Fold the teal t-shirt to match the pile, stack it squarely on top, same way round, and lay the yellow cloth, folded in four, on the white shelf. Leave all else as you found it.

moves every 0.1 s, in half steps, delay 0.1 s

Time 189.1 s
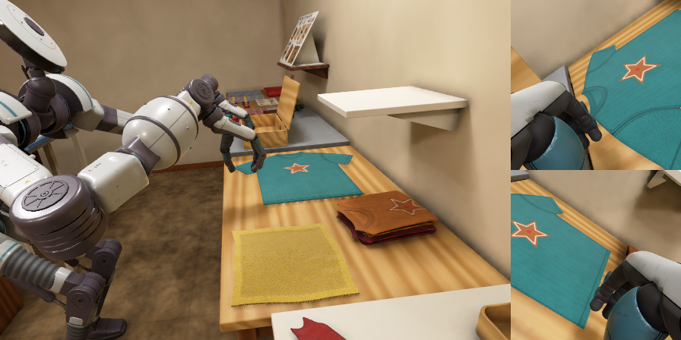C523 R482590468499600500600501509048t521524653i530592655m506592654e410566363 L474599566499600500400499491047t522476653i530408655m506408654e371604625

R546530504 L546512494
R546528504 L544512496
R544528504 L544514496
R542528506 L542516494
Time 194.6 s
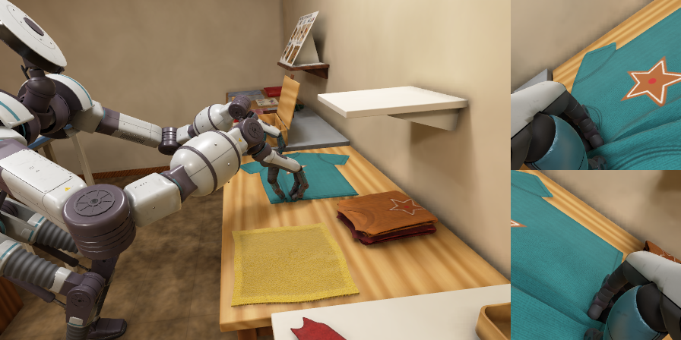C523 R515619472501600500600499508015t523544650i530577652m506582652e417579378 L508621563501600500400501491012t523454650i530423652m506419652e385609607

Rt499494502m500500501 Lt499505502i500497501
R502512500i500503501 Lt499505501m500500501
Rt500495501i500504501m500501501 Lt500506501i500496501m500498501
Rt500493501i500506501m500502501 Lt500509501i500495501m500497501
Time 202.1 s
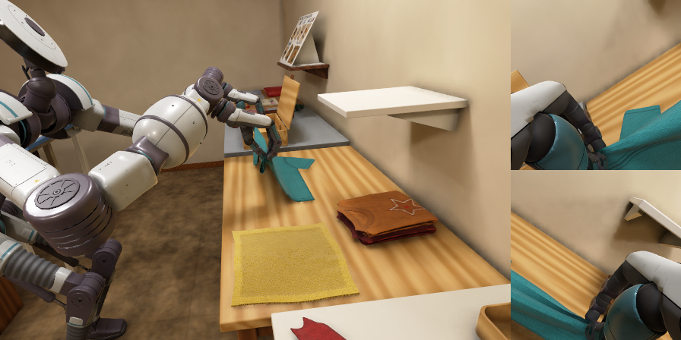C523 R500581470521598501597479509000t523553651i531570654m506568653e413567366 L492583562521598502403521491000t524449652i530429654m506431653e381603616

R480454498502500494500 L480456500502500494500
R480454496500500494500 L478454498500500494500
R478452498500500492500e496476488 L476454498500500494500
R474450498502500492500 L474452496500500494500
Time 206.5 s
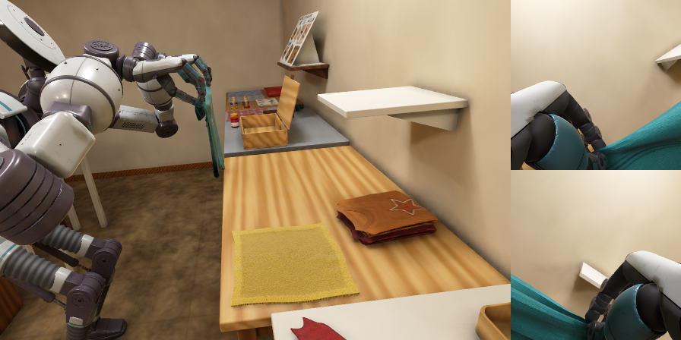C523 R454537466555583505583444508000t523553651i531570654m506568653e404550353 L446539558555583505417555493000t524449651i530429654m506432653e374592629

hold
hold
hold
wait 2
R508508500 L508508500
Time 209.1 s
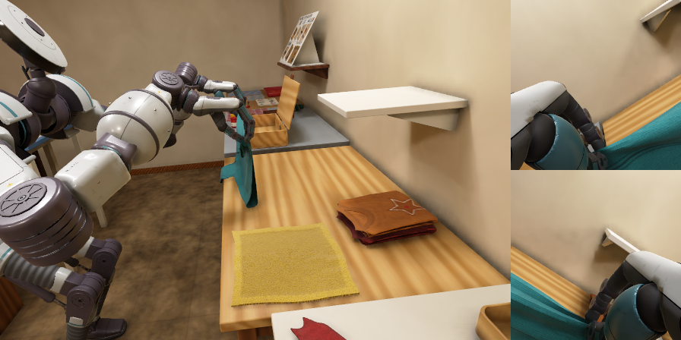C523 R485568468539592503592461508000t523553651i531570654m506568653e406564358 L477570560539592503408539492000t524449651i530429654m506432653e373604623

R540534504500500506500 L540534502498500506500
R542538504500500506500 L542534504500500506500
R542536504500500506500 L544534504500500506500
R542534502500500508500 L542534504498500506500
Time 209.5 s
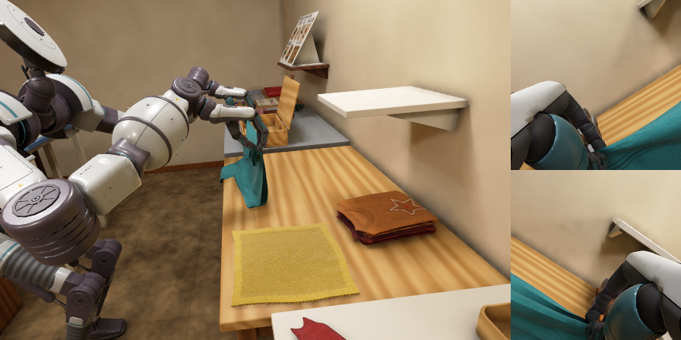C523 R493575469535594503593465508000t523553651i531570654m506568653e408567361 L484577561534594503407535492000t524449651i530429654m506432653e375605620

R542534504500500508500e512504516 L542534504500500506500
R542536504500500506500 L542534504500500508500
R542536502498500506500 L544536502500500508500
R544536504498500506500 L544536504500500506500
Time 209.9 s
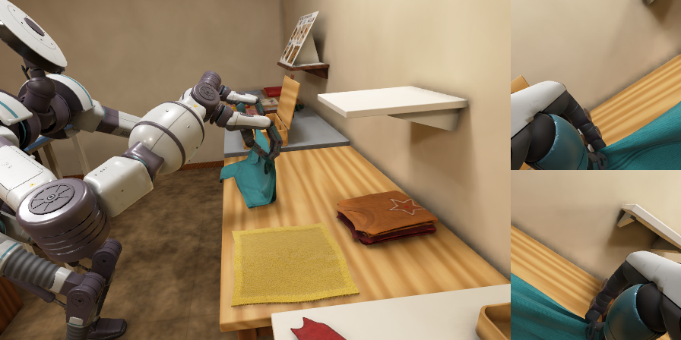C523 R503584470528596503596472508000t523553651i531570654m506568653e411569364 L495585562528596502404528492000t524449651i530429654m506432653e379606616

R544538504500500508500 L544536504498500506500
R542538504500500508500 L542538504498500508500
R542538502500500506500 L542538504500500508500
R542540502500500508500e512504520 L542538504500500508500
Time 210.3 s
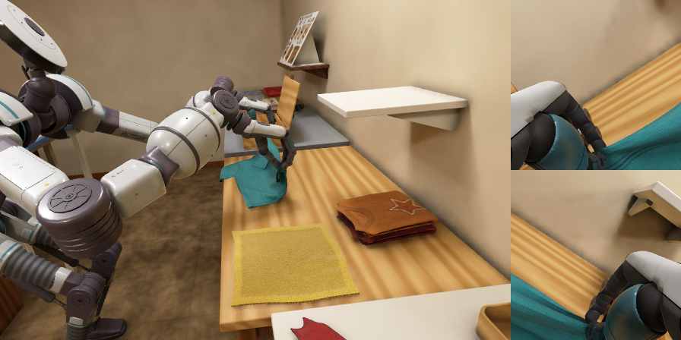C523 R512592471522597502597478508000t523553651i531570654m506568653e414571370 L504594563522598501403522492000t524449651i530429654m506432653e383607612

R542538504500500508500 L542538502500500508500
R542534502498500506500 L542536504500500506500
R540536504500500508500 L542534504498500506500
R538534504500500508500 L540532504498500508500
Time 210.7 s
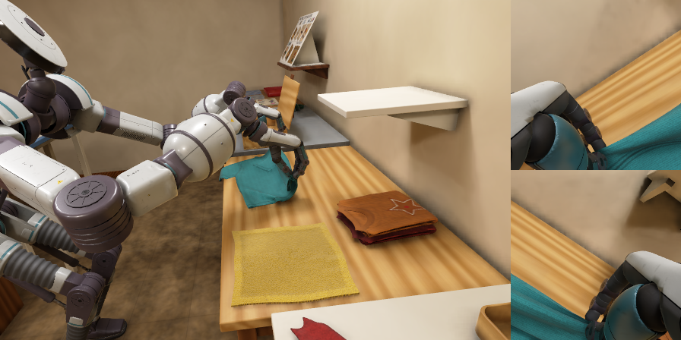C523 R521600471516599501598484508000t523553651i531570654m506568653e417572375 L513602563516599501402516492000t524449651i530429654m506432653e388606607

R538532502500500506500 L538530504500500508500e522486482
R538530502498500506500 L538526502500500506500e522486482
R538524502498500506500 L538524502500500506500e524488480
R536522504500500506500 L536524502500500506500
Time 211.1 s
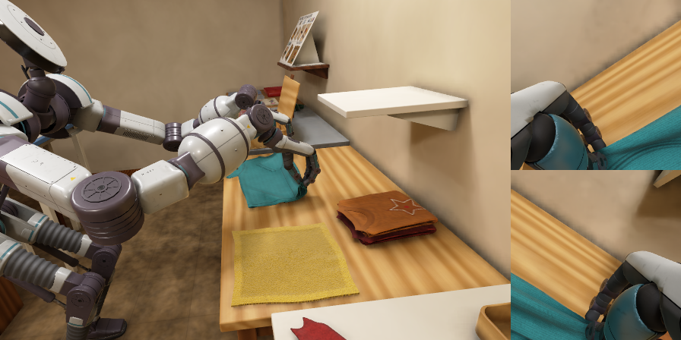C523 R529607472510600501599490508000t523553651i531570654m506568653e421574382 L521608564510600500401510492000t524449651i530429654m506432653e393603603

R534520504500500504500 L536518504500500504500
R534518502500500504500 L534516504500500502500
R532516502 L532516502500500502500
R530516502500500502500 L530516502500500504500
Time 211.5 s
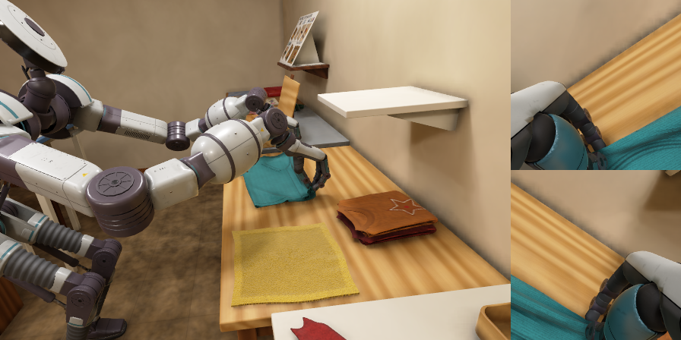C523 R537611473505600501599494509000t523553651i531570654m506568653e424574389 L529613565506600500401506492000t524449651i530429654m506432653e398601598

R530514502500500504500e512492528 L530516502500500504500
R528512502e514492528 L528512502500500502500
R526510502498500502500e512494526 L526510502500500502500
R522512504498500502500e512496528 L524512502500500502500
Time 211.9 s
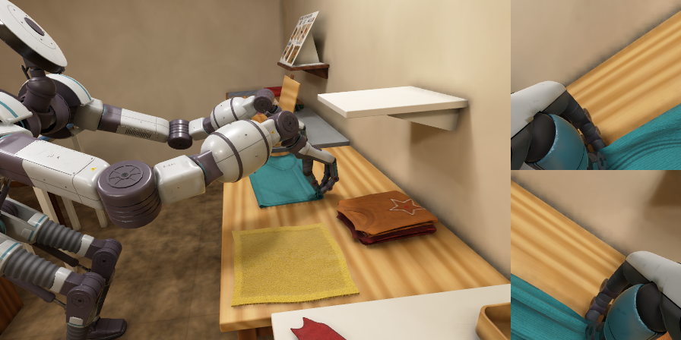C523 R543614473503600501600497509000t523553651i531570654m506568653e427573395 L535616565503600500400503492000t524449651i530429654m506432653e402598593

R524508502500502502500 L524508502500500502500
R522508502500500502500 L522506502500500502500
R518508500500500502500 L518506502500500502500
R510506500 L510504500
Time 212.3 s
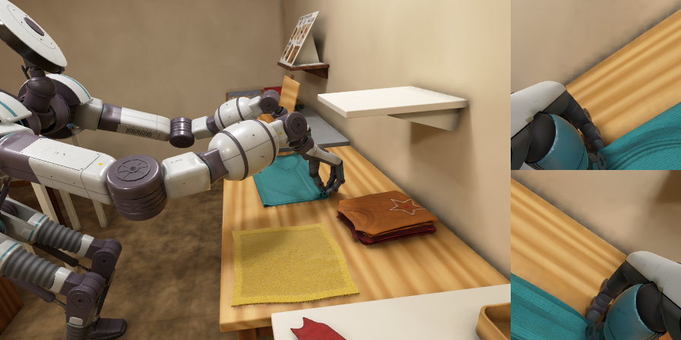C523 R548616474501600500600499508000t523553651i531570654m506568653e429572401 L539618565501600500400501492000t524449651i530429654m506432653e406595589

L504500500
R500500500
hold
hold
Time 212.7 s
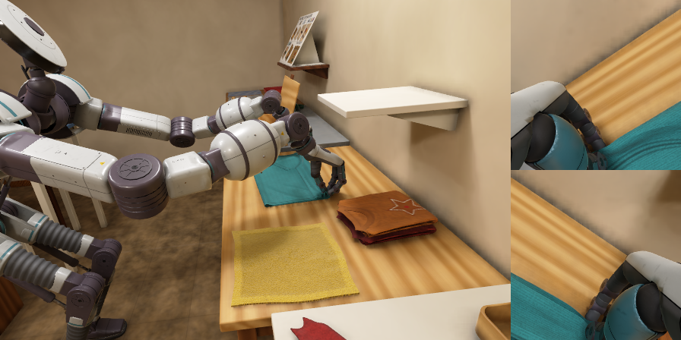C523 R549616474500600500600500508000t523553651i531570654m506568653e429572402 L541618566500600500400500492000t524449651i530429654m506432653e407594588

R504500500 L502500500
R506500500t500512496i499489496m500498499 L506500500t500487495i499511496m501502499
R506500500t499499500i499498499m500503501 L506498500t498500500i500503499m500497501
R506500500t499492501i499501500m500504501 L506498502t498507501i500499500m500495501
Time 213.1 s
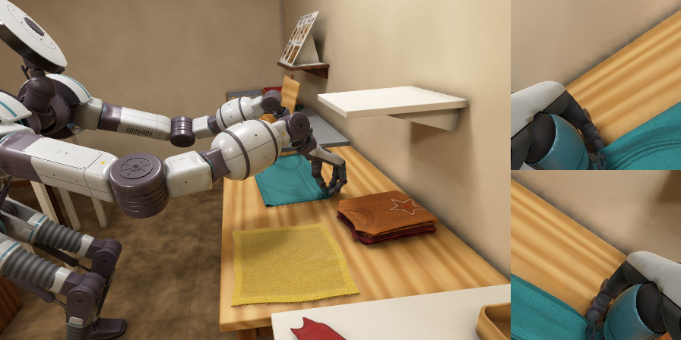C523 R550616474500600500600500508000t523552651i531570654m506568653e429572403 L541618566500600500400500492000t524449651i530429654m506432653e407593588

R506498500t499487502i500505501m500508502 L506500502t498512502i500495501m500492501
R506498500t499491502i500503501m500504501 L506500500t498508502i500497501m500496501
R506500500t499492501i500505500m500504500 L506500500t499507501i500495500m500496500
R506500502t500498500i500501500m500501500 L506498500t500501500i500499500m500499500
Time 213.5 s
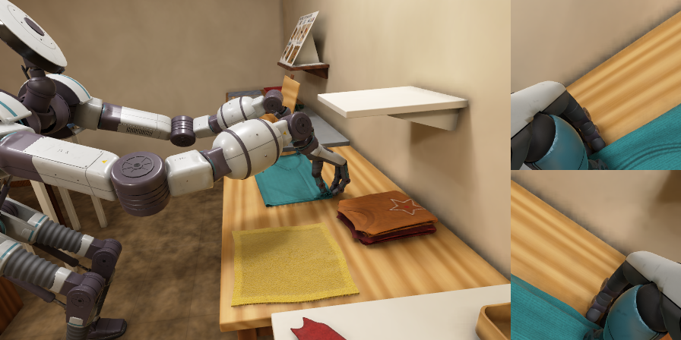C523 R551616474500600500600500508013t521541653i530574655m506575655e430572404 L543618566500600500400500492014t521459654i530425655m506425655e408592587

R506498502t500497500i500504500m500504500 L506498500t500503500i500496500m500496500
R506498502t501500500i500501500m500501500 L506498500t501500500i500499500m500499500
R506498500t500497500i500504500m500504500 L506500500t500504500i500496500m500496500
R506500500t500499500i500501500m500501500 L506500500t500501500i500499500m500499500
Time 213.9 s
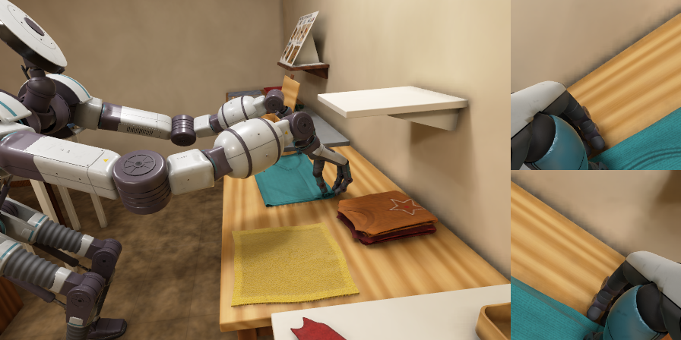C523 R552616474500600500600500508018t521539653i530577655m506577654e430571406 L544618566500600500400500492019t521461654i530423655m506422654e409591586

R506500500t500496500i500504500m500504500 L506498500t500504500i500496500m500496500
R506498500t500493500i500507500m500506500 L506496500t500506500i500494500m500494500
R504490500t500490500i500510500m500509500 L504492500t500509500i500491500m500491500
R500482500m500507500 L500484500
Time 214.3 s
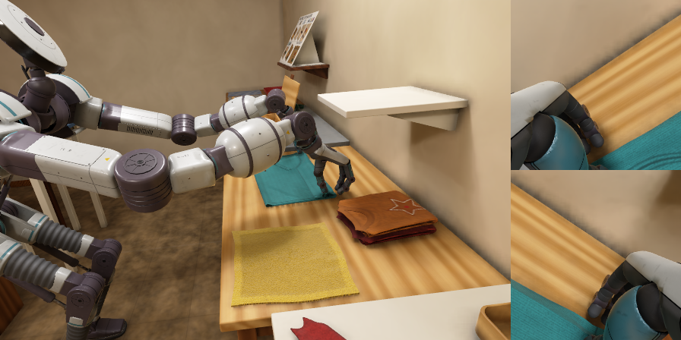C523 R554615474500600500600499508029t521533653i530583655m506583654e431571407 L545617566500600500400500492029t521467654i530417655m506417654e410590585

R500476500 L498476500
R500474500 L500474502t500502500
R500474500498500502500 L500472500
R500474500 L500472500500498502500
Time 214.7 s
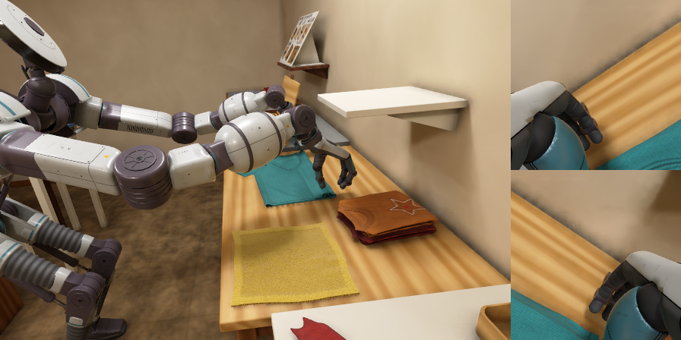C523 R553610474501600500600499508041t521527653i530589655m505588654e431569407 L545612566500600500400500492040t521472653i530412655m506411654e411588585

R500472500 L500474500
R500474500 L500476498502500500500
R496478500 L496478498
R490482500e496488484 L490480496
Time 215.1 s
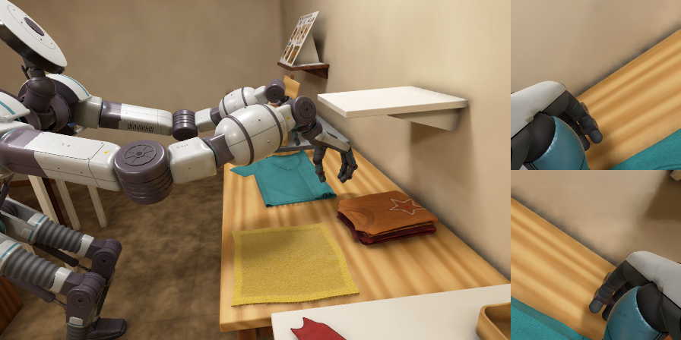C523 R553605474500600499600500508041t521527653i530589655m505588654e432566408 L545607566500600500400500491040t521473653i530412655m506411654e412586585

R476482496 L476482494
R464480494 L462482488
R450482494 L450482482e478520530
R438484492 L440486478
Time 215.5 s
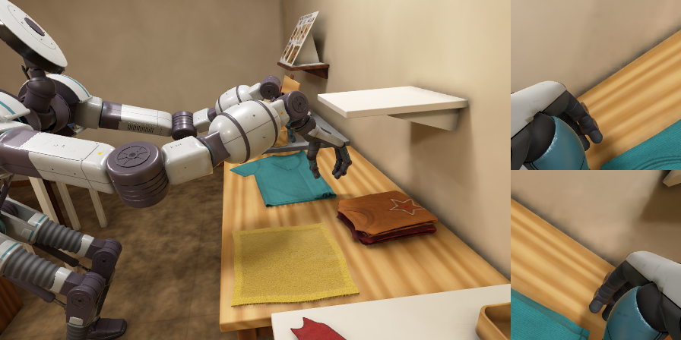C523 R547600473500600499600500508041t521527653i530589655m505588654e431565402 L539602564500600501400500491041t521473653i530412655m506411654e410588588

R428486490 L430488476
R424488490e474506438 L424490474
R420488490e474504440 L420490470
R418490490e472504442 L418492470
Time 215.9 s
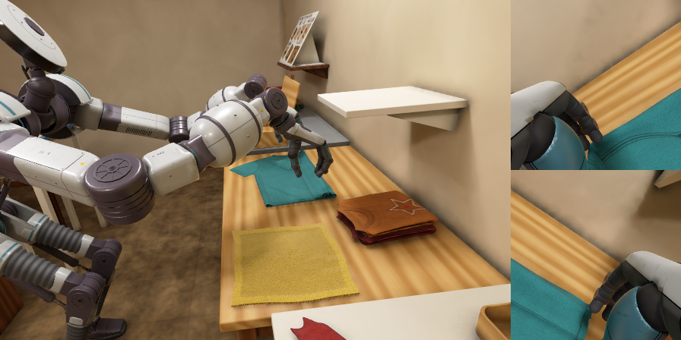C523 R531598471501600499600499508041t521527653i530589655m505588654e426567389 L524600558501600501400501491041t521473653i530412655m506411654e403594595

R420494490e472506446 L420496472
R424496490e474504452 L426498474
R432500490e476504458 L434500476
R444498492e480502466 L444498480
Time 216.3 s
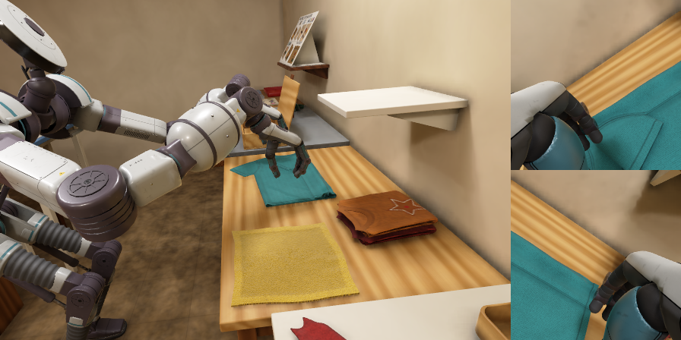C523 R514597469501600499600499508041t521527653i530589655m505588654e420568377 L507599552501600501400501491041t521473654i530412655m506411654e396601600

R466500496 L466500488
hold
R500502500
L502502500
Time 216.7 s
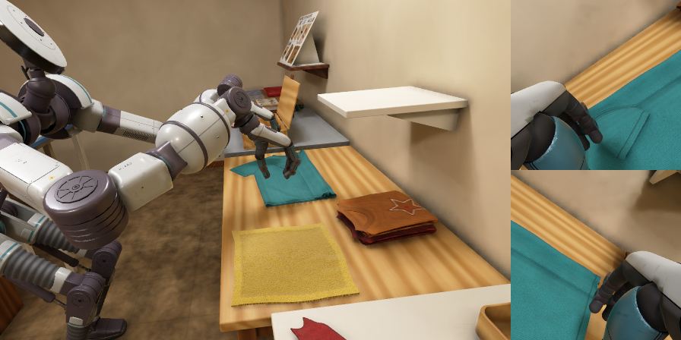C523 R508597468500600499600500508041t521527653i530589655m505588654e417568373 L501598550500600501400500491041t521473654i530412655m506411654e393604602

R500500500t500503500i500497500m500498500 L498500498
R498504500t500504500i500498500m500499500 L486500494
R498508500t501508499i500496499m500498500 L476504492
R498512498t500501500i500499500m501500500 L468508490
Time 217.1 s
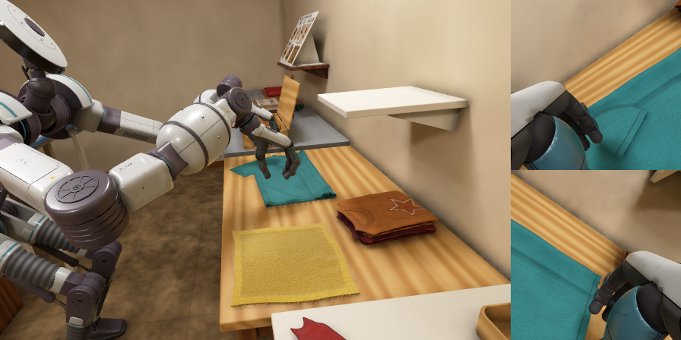C523 R508597468499600499600501508036t521530653i530587655m506587654e417569373 L499599549500600500400500491041t521473654i530412655m506411654e393604602

R498514498m500499500 L464510488
R496516498m500499500 L462510486
R496518500502498498500 L462512486
R496518498 L460516484498500502500e482512510
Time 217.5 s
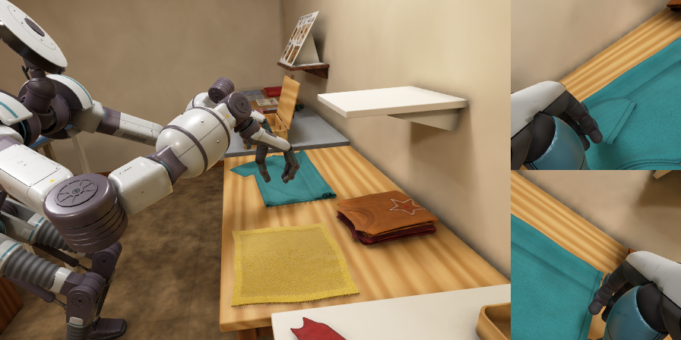C523 R507600468499600499600501509035t521531653i530586655m506586654e416570372 L491601547500600500400500491041t521473654i530412655m506411654e389607604

R496518498500500500500 L460516484
R496520498 L464516486
R496522500 L468518488
R496520498 L470520488
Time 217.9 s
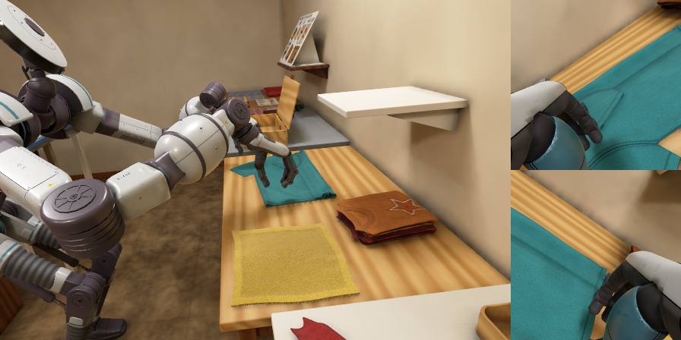C523 R506605467500600500600500509035t521531653i530586655m506586654e415572371 L483604544500600500400500491041t521473654i530412655m506411654e385611606

R496518498 L474520488
R496518498 L478520490
R496520500 L480522492
R496520500 L482524492
